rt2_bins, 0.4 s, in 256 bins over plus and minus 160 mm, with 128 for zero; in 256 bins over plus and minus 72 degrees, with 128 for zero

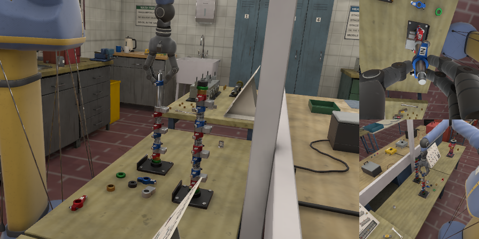R 592 -304 395, -3 14 -99, -98 18 5, 21, tips 0 -22 176, 15 24 178, -15 19 177. Base. Camera 651 -1613 602, 2 96 -28, 100 -1 6

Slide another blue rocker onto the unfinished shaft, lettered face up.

0 128 126 104 155 131 129 246 128 128 128 128 128 128 128 128 128 128 128 128
